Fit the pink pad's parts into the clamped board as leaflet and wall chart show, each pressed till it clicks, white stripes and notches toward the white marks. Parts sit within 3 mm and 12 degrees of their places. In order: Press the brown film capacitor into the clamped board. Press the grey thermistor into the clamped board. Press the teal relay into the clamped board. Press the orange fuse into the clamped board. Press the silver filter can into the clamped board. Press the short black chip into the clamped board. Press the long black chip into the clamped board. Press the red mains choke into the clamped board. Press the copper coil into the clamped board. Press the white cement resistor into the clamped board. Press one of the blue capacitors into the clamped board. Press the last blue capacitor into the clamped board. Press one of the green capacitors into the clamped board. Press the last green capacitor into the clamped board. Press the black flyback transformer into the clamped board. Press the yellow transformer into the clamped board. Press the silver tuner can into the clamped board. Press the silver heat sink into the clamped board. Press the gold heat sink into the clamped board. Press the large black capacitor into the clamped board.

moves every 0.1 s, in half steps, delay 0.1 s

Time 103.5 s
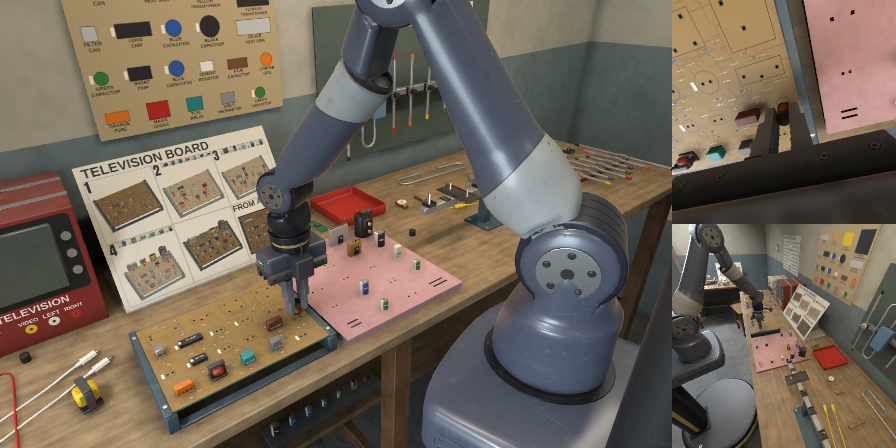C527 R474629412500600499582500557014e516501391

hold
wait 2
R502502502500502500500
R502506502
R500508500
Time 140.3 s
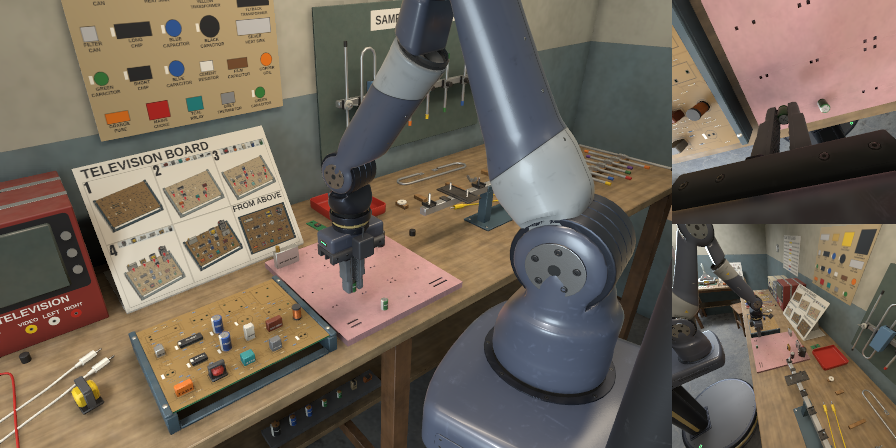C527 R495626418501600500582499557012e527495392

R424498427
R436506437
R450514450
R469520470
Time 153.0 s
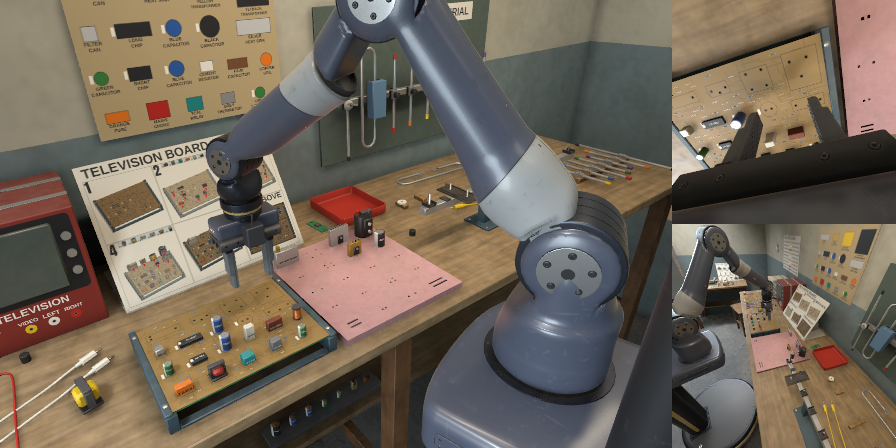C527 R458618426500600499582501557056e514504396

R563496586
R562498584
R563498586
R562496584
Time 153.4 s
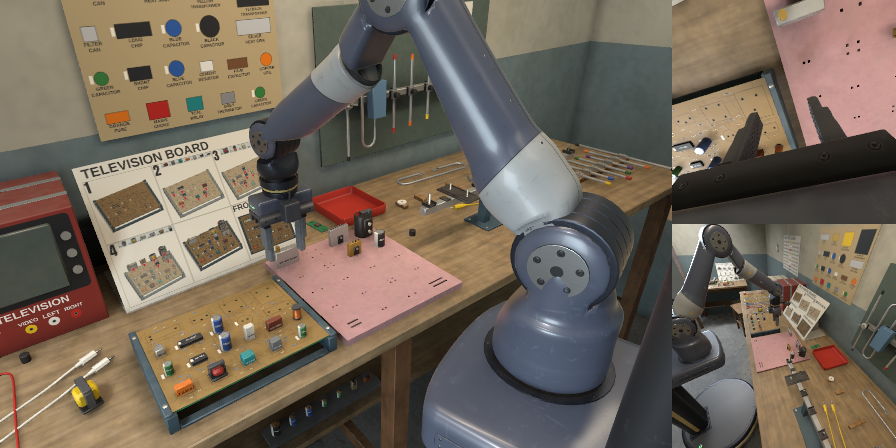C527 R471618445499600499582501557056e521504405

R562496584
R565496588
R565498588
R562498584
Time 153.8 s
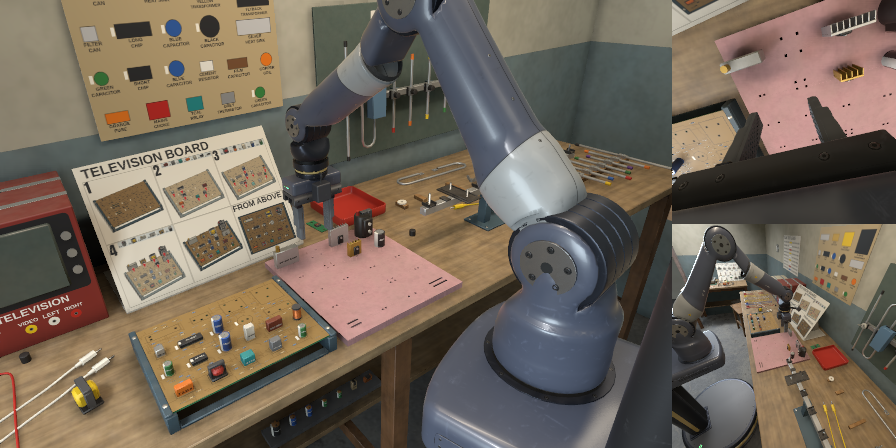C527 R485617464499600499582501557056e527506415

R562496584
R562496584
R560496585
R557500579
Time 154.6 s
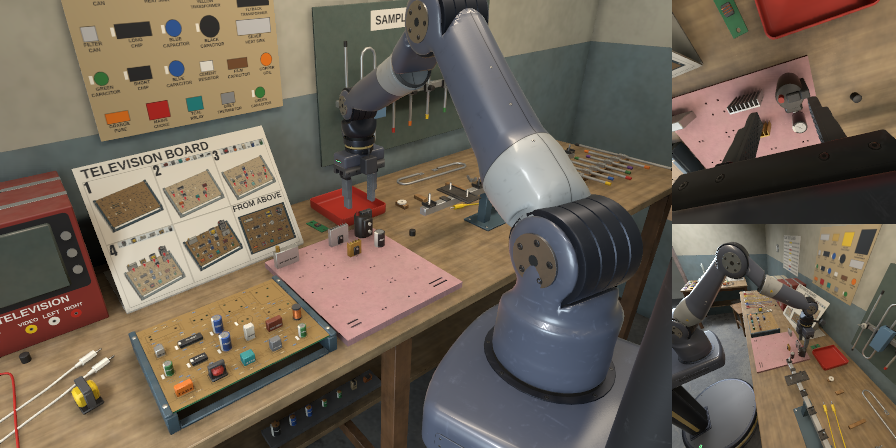C527 R507619497499600499582501557056e536517431

R502510500
hold
hold
hold
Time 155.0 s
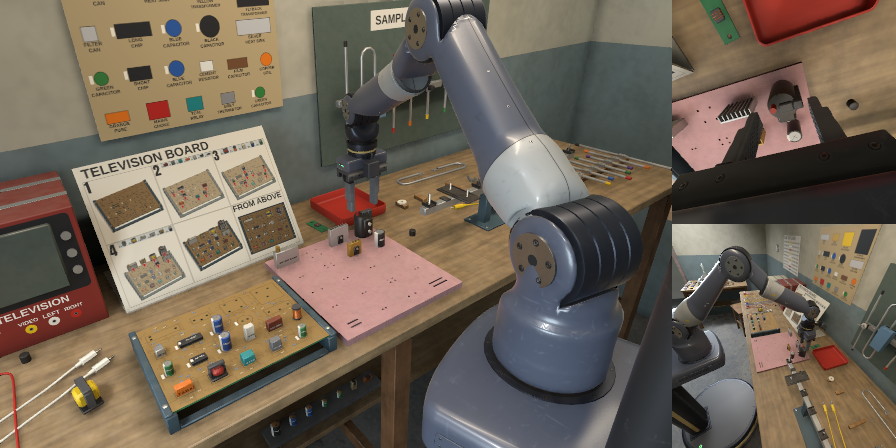C527 R508621497500600499582501557056e536518432

hold
hold
hold
R499498496
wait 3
R504508499
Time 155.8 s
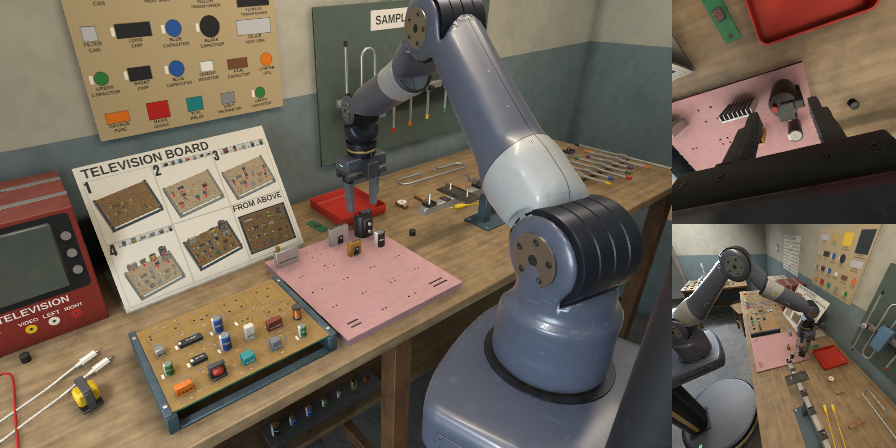C527 R507621497500600499582501557056e536517432

R506516499
R506524499
R504528499
R502528500
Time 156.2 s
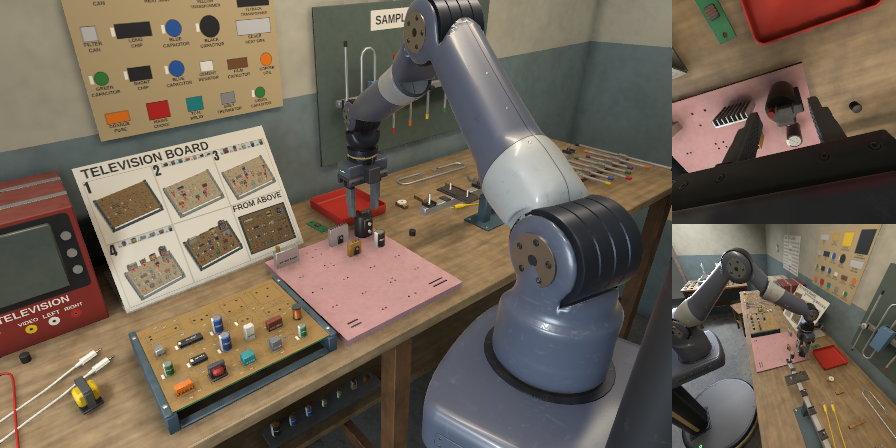C527 R508626497500600499582501557056e536520433

R502526498
R502522498
R500516498
R500510500
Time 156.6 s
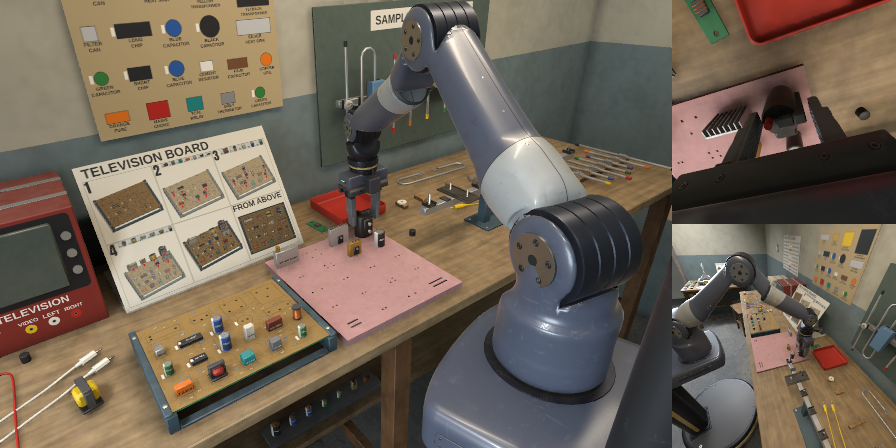C527 R508631497500600499582501557056e535522435

hold
hold
R502498498500500500460
R502500498500500500460
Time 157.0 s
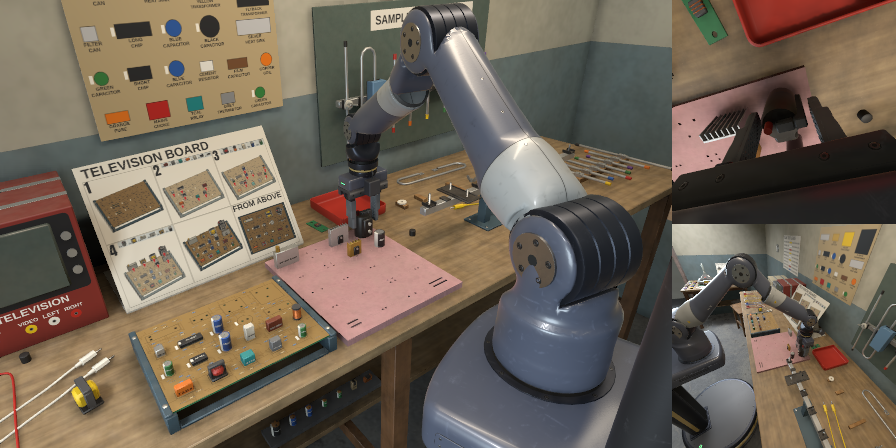C527 R508632497500600499582501557055e535523435

R502500498500500500460
R502498500500500500460
R502498498500500500490
R502498498500500500490
R500498498500500500490
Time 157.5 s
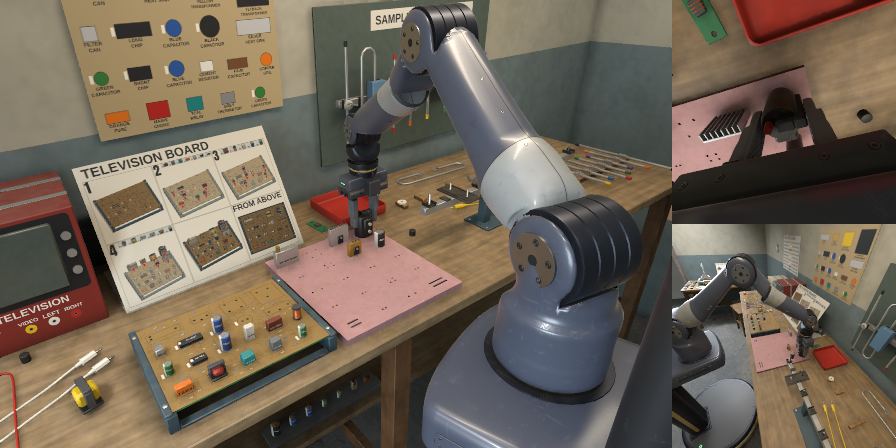C527 R508632497500600499582501557045e535523435

R500498500
hold
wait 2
R502476498
R502450498
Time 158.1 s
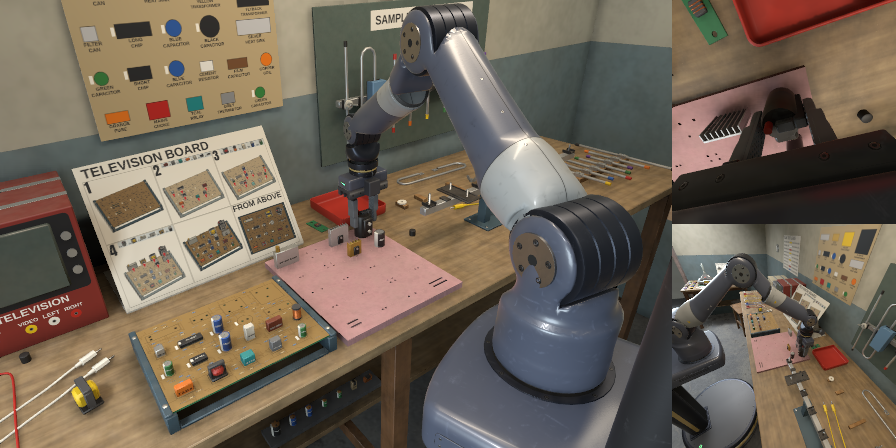C527 R508632497500600499582501557045e535522435

R499424496
R491414490
R471434462
R450468434
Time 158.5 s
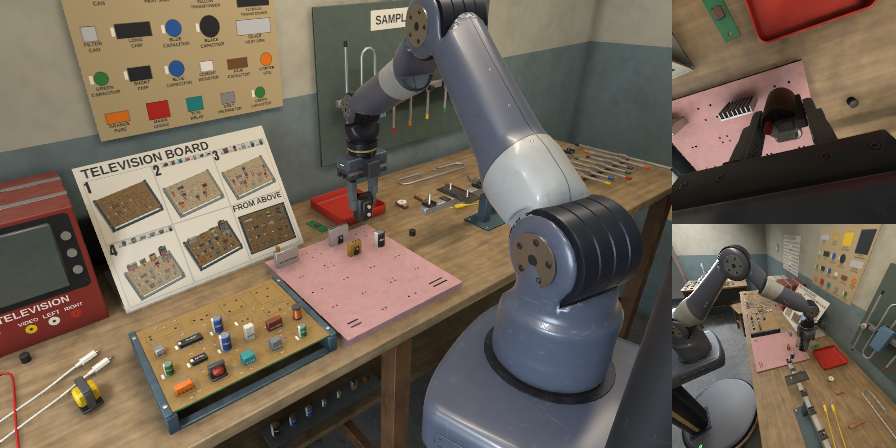C527 R507616495499600500583501556045e536513428

R439492422
R437500422
R437502420
R437504420
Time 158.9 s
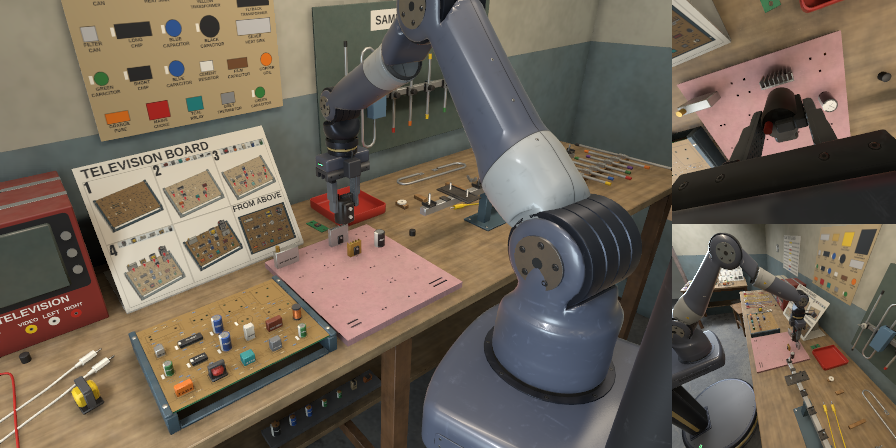C527 R493615478500600500582500557045e530508419

R439504422
R436504418
R439502422
R439504422
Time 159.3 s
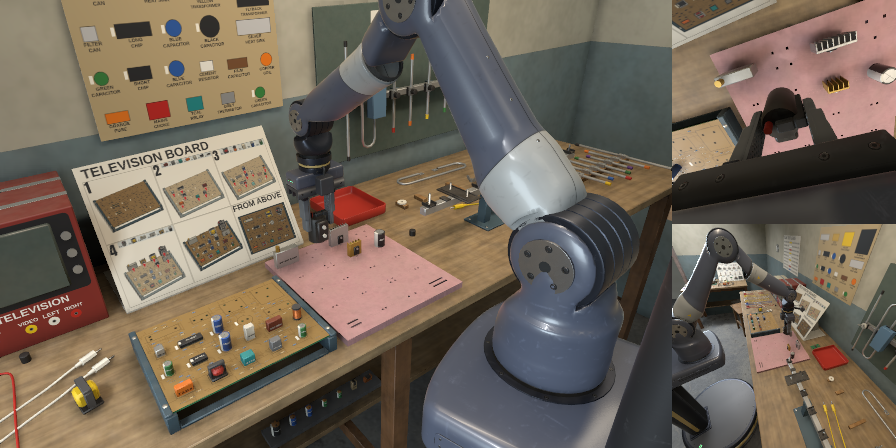C527 R479616461500600500582500557045e523506410

R437504420
R439504422
R441504423
R444504427
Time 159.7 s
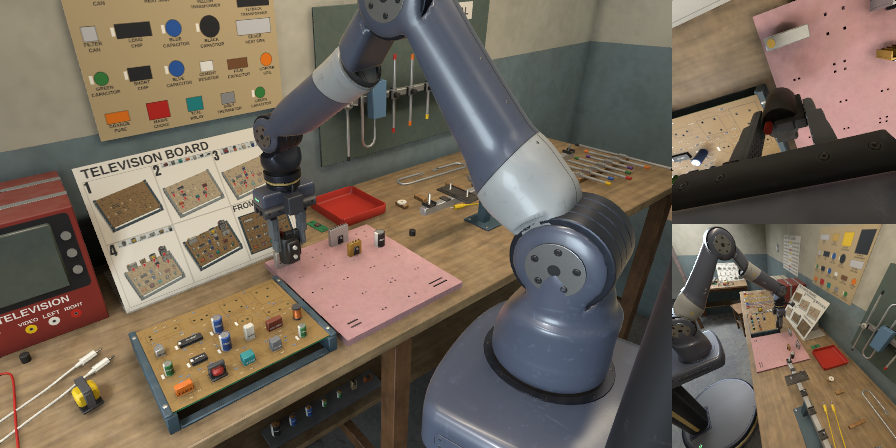C527 R465618444500600500582500557045e516506403

R456512442
R469520462
R486522483
R499518494
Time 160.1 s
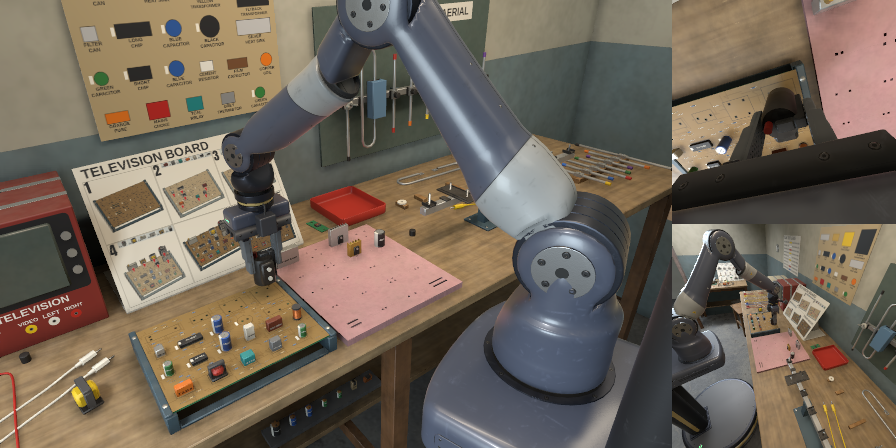C527 R456621433500600500582500557045e510508399

hold
R502500500
hold
hold
hold
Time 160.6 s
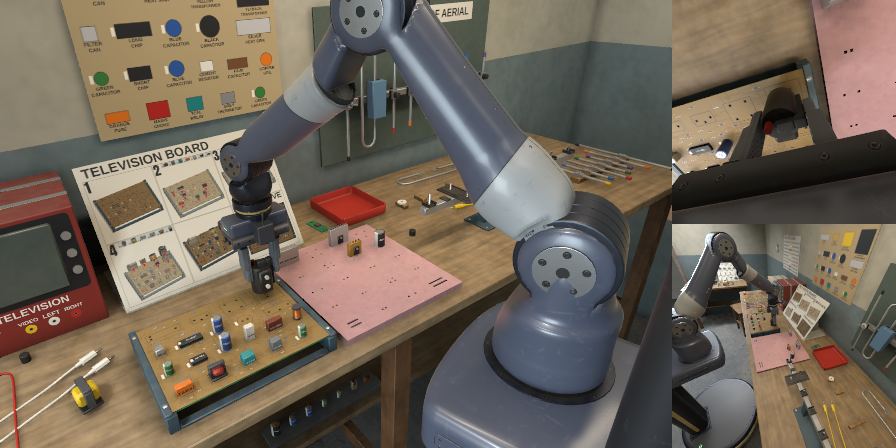C527 R456624432500600499582500557045e510509400

hold
R504498501
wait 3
R504500499
R504506499
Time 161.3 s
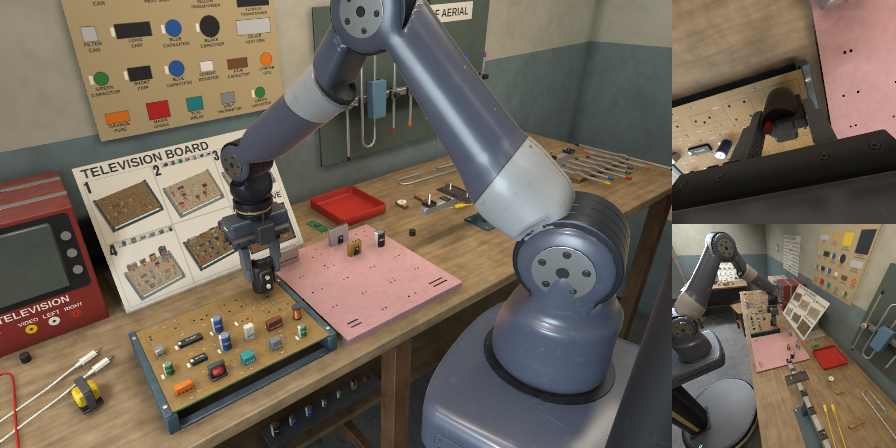C527 R457624432500600499582500557045e510509400

R504508499
R502506500
R502506500
R502506500
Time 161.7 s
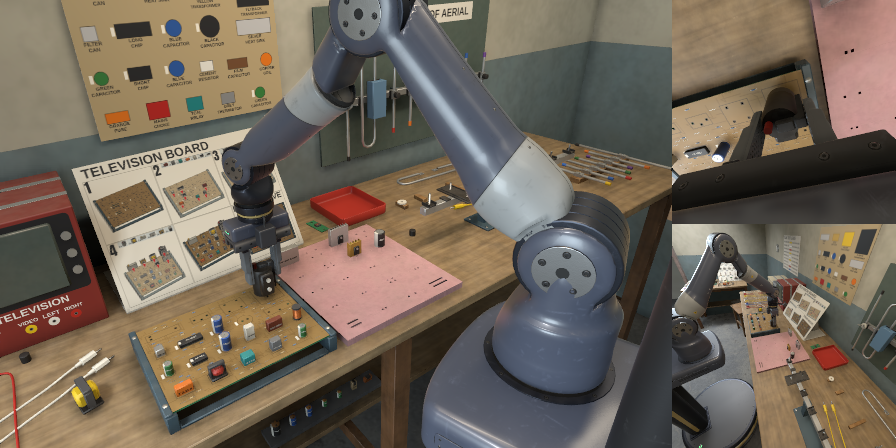C527 R457626432500600499582500557045e509510400

R502504500
R502504500
R502500500
R502498500
R502496500
hold
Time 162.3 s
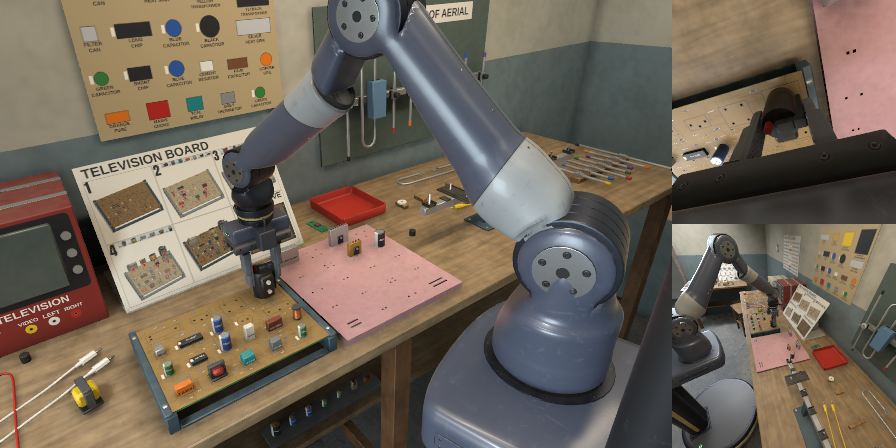C527 R457627432500600499582500557045e509510401

hold
R502496500500500500515
R502496500500500500511
hold
hold
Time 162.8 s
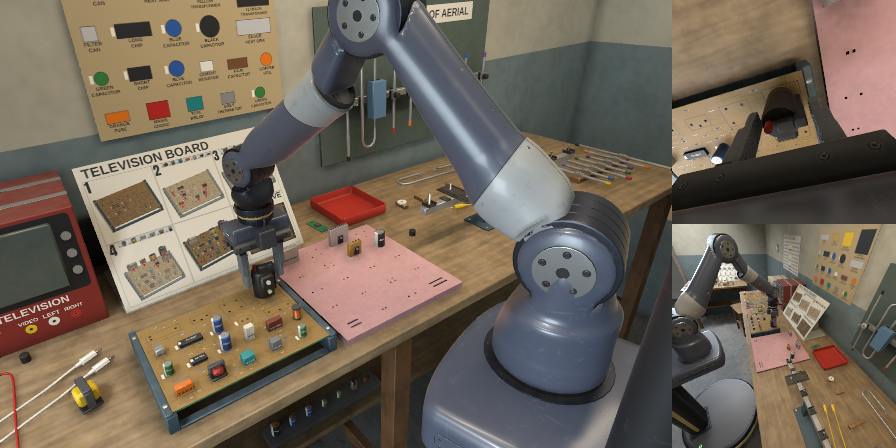C527 R457626432500600499582500557056e509510400

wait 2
R502476500
R502450500
R494430493500502500500
R481424482500508500494
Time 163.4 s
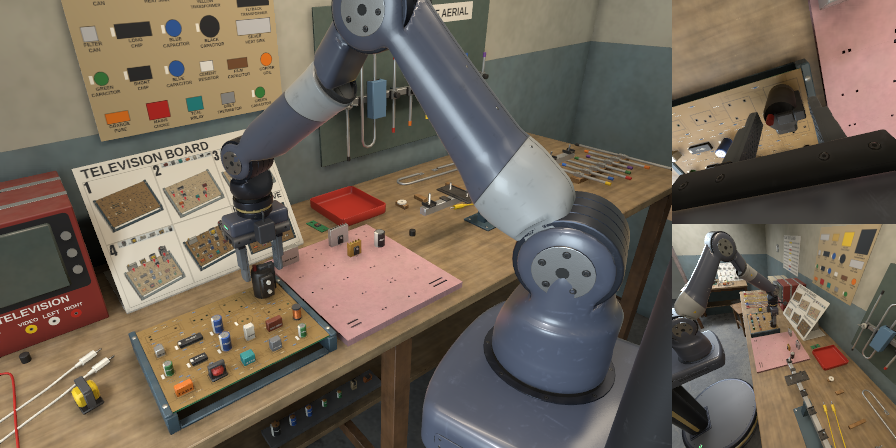C527 R457619432500600499583500556056e512506398

R460452460500518500500
R442488445500528500500
R437506441500534498500
R445510447500534500500
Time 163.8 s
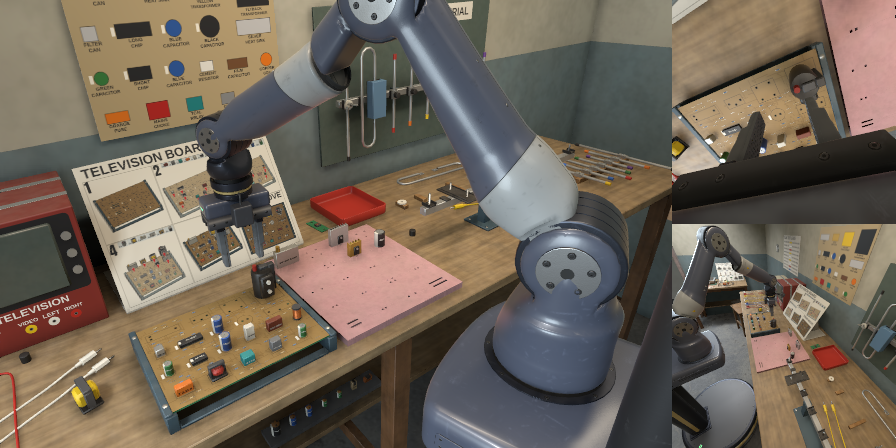C527 R447611423500600500591500543050e508506392

R450510450500536502500
R453510455500536502500
R455508457498534500500
R457508456498534500500
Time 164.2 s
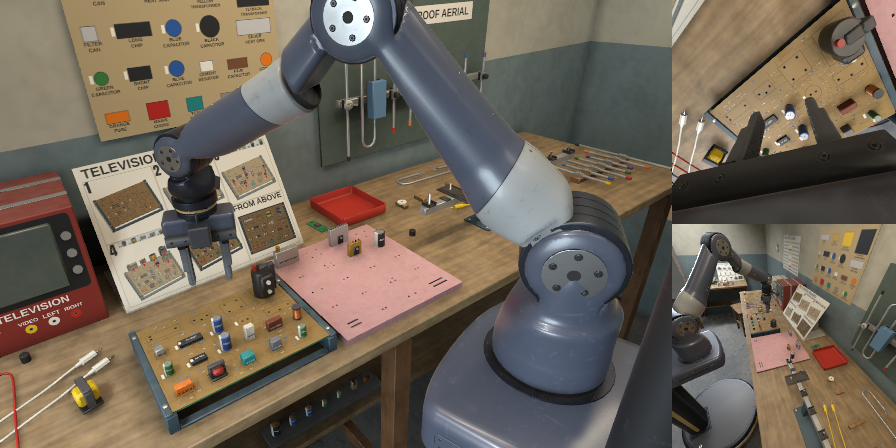C527 R435614412500600500599500517050e501511388

R458508458500534502500
R458508458500536502500
R458508458500536500500
R458506458500534500500
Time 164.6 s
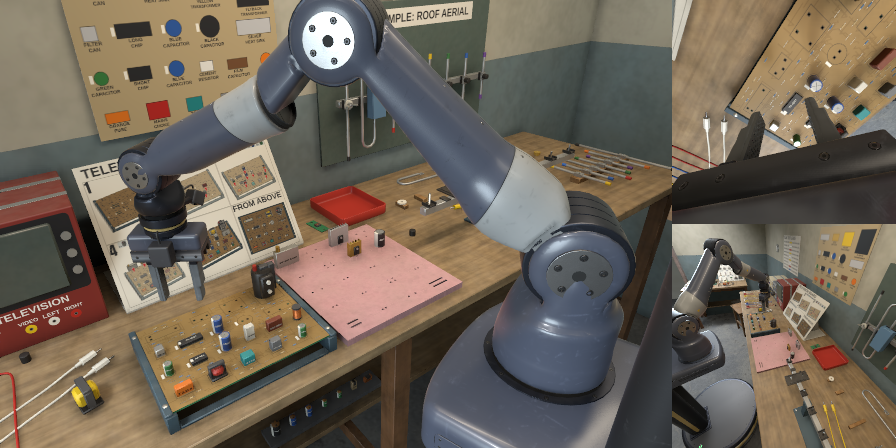C527 R425616403500600500599500490050e495516384

R458508460498534502500
R458508458498536502500
R455508457500534500500
R453508455500534500500
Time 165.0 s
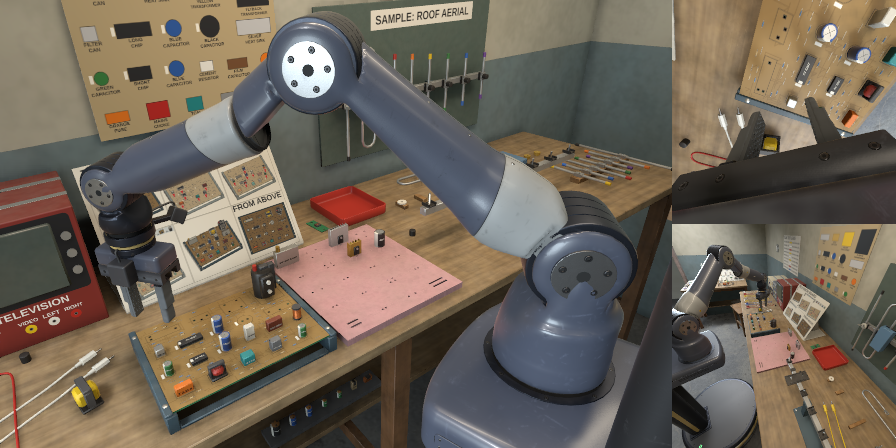C527 R416618394500600500593500464050e489524380

R450508454500534502500
R448510450500534502500
R442512444500534500500
R442514444498532500500
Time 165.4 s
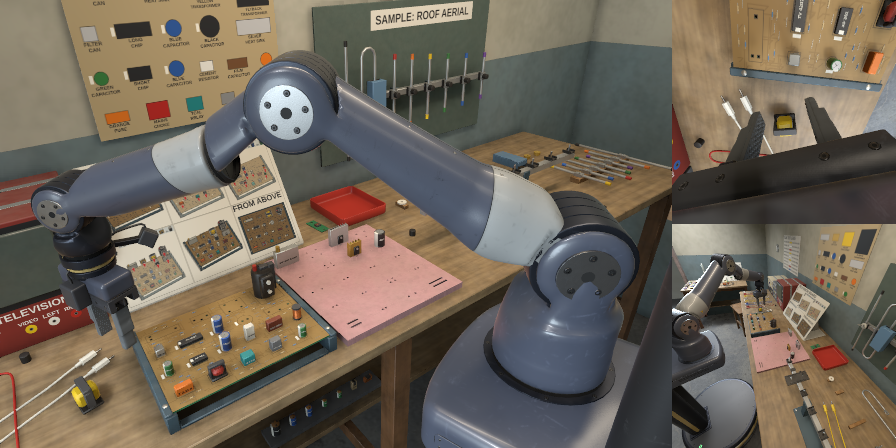C527 R404620383501600500581499441050e481536374

R455524457498522502500
R476534475500512502500
R489534488
R499524496
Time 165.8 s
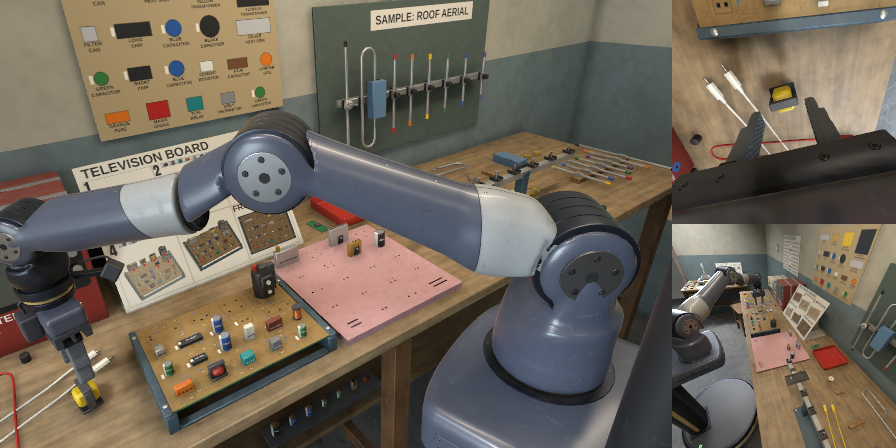C527 R395627374501600500571499430050e477548371

R502510500
hold
R502498502
hold
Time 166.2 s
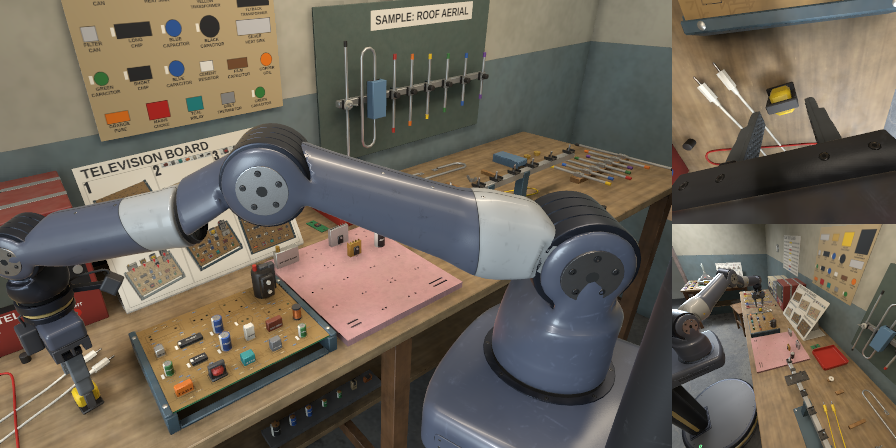C527 R395629374500600500571500430050e476548371

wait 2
R502510502
R502520502
R502526502
R502524502
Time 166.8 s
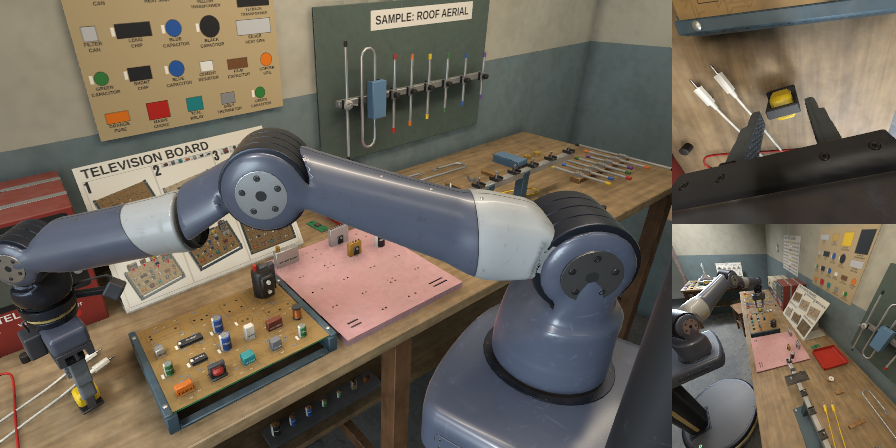C527 R395633375500600500571500430050e476550371

R502518502
R502510500
hold
hold
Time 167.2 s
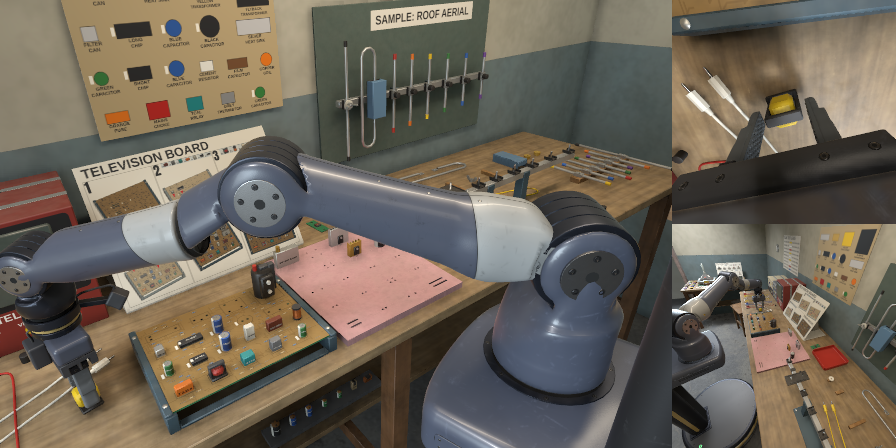C527 R395636375500600500571500430050e475552371

R504496501500500500460
R504498501500500500460
R502498500500500500460
R502498500500500500490
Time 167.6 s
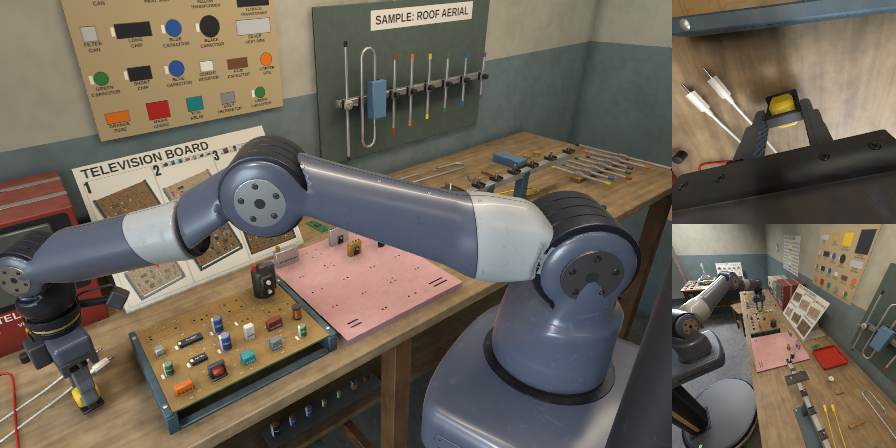C527 R395636375500600500571500430040e475552371

R502498500500500500490
R502498502500500502490
hold
R502498500500500500500
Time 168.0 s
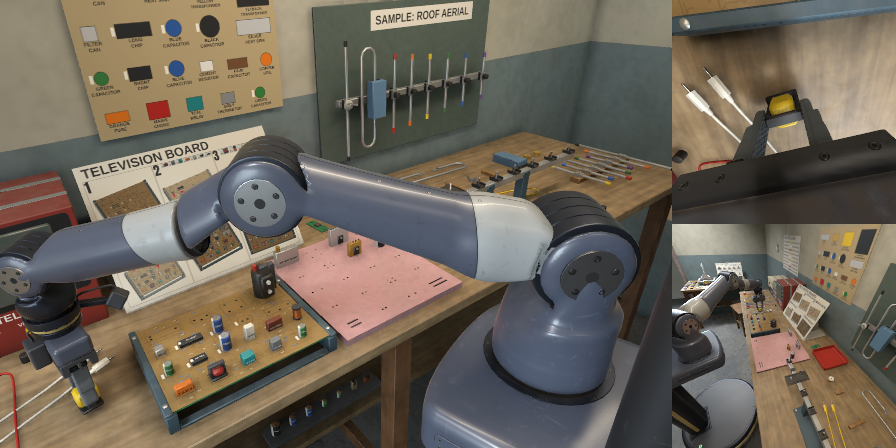C527 R395636375500600500571500430039e475552371

R502498500
hold
hold
R502474502
R507450505500498500500
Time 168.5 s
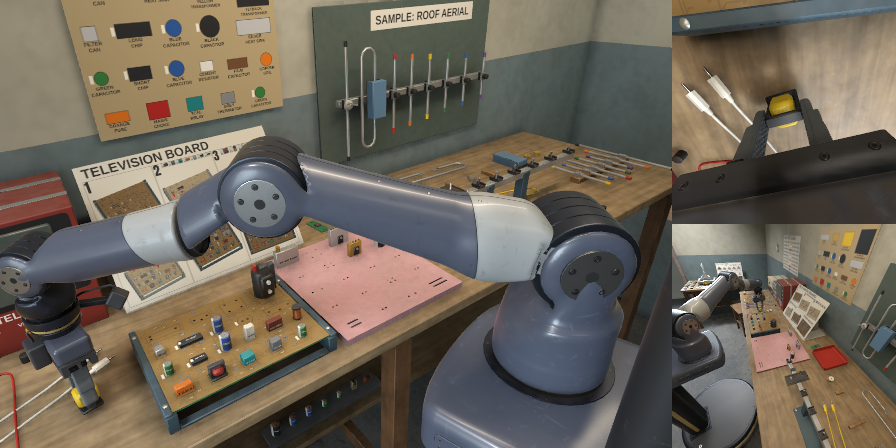C527 R395636375500600500571500430039e476551371

R523434519500490500500
R540434538500480500500
R550448546500470500500
R552470546500466500500
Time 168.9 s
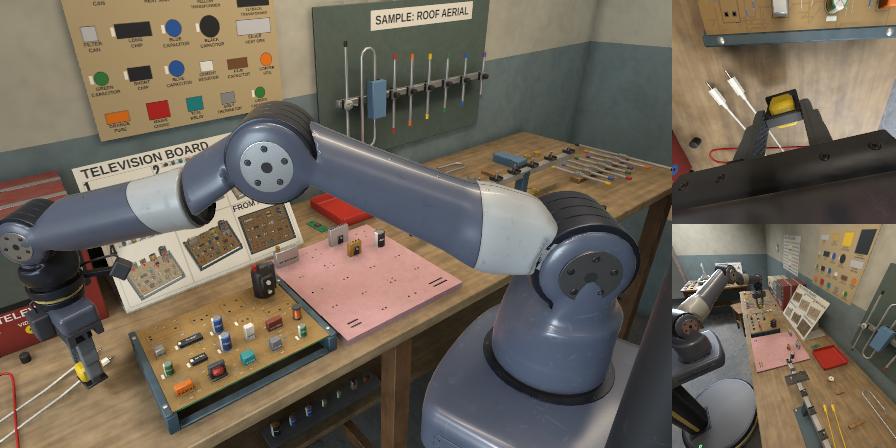C527 R400623380500600500578500438039e481536374

R547482545500464500500
R545488543500464500500
R541492538500466500500
R539492536500466500500
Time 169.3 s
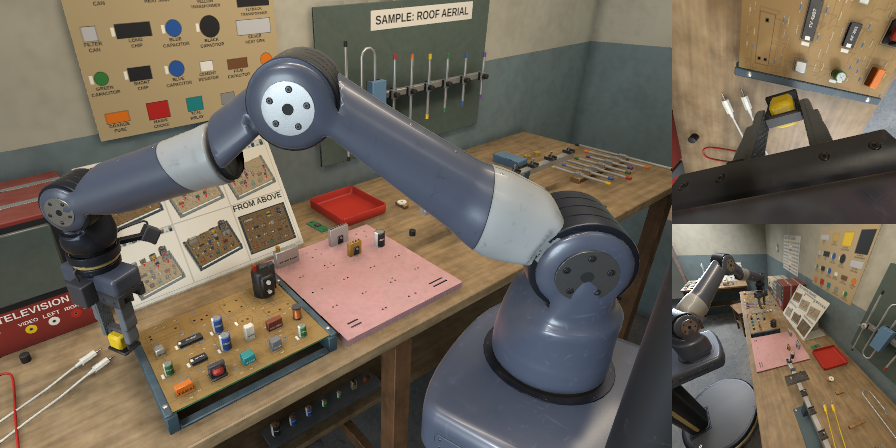C527 R410620390500600500592500462039e487526379

R537492535500464498500
R537494535500464500500
R537494535500464500500
R539494534502464500500
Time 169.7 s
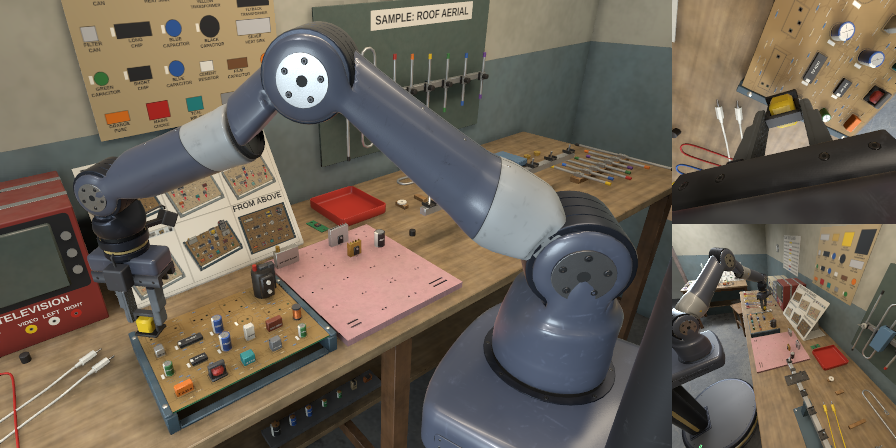C527 R418619397500600499599500488039e492521383

R539494534502464500500
R539494534500466500500
R537494537500466500500
R540494538500466500500
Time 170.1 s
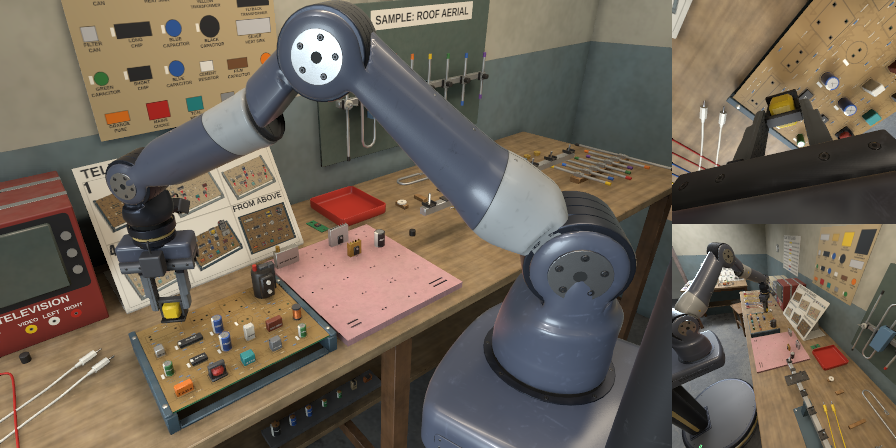C527 R425618405500600500599500515039e496516386

R541494538500464500500
R544494541500464500500
R547498545500466500500
R550506546500468500500
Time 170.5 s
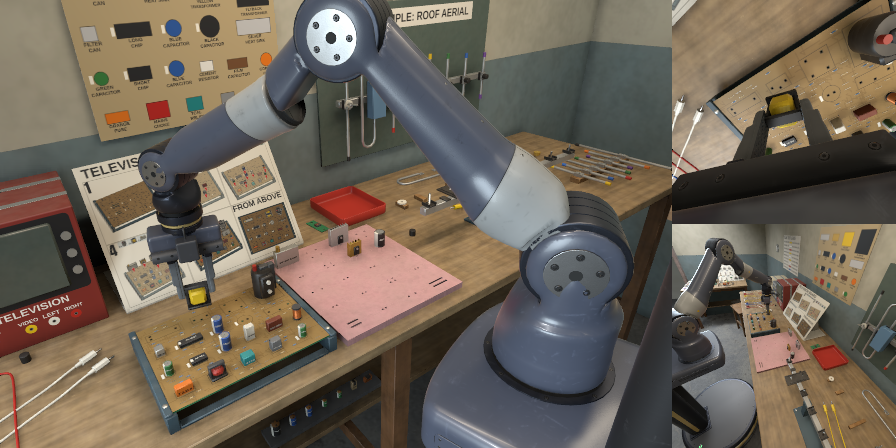C527 R434617414500600500591501541039e501512390

R547520543502472500500
R536532533502482500500
R522534517500490498500
R510524506
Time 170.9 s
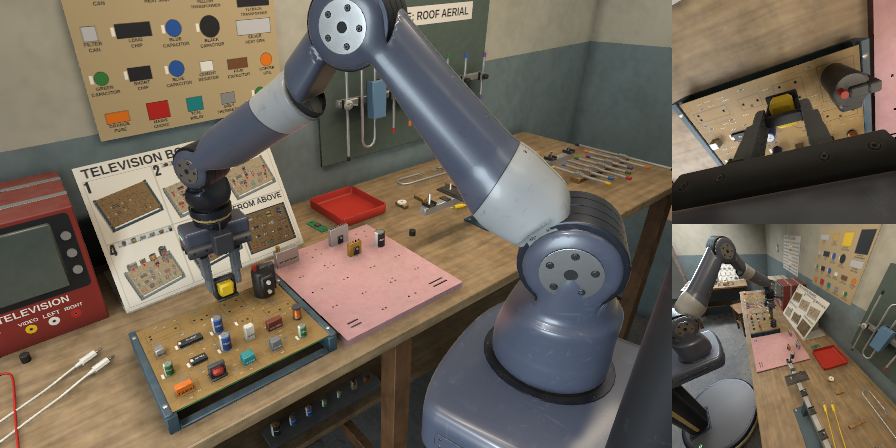C527 R442623422500600500583500556039e502513395

R502510500
hold
R502498500
hold
